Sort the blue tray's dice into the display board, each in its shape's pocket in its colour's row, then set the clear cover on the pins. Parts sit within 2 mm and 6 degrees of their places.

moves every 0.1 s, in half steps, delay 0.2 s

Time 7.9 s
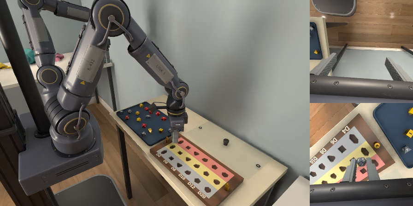C530 R519631396500600500496500600022e472512382 L422586531500600500446500584110e361504488

R536500404498520499500
R538500405498522499500
R536504409500522500500
R530508423500518500500
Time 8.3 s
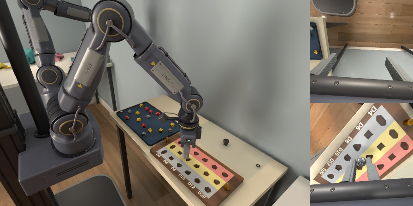C530 R527632378500600500509500600022e475514374 L422586531500600500446500584110e361504488

R521512437500516500500
R513514462499512497500e520516500
R506512481499508497500
R501508492
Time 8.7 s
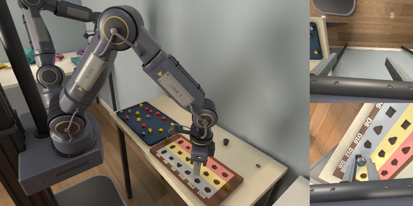C530 R534634361499600500524500597022e481518369 L422586531500600500446500584110e361504488

R499502497500502500500
hold
hold
hold
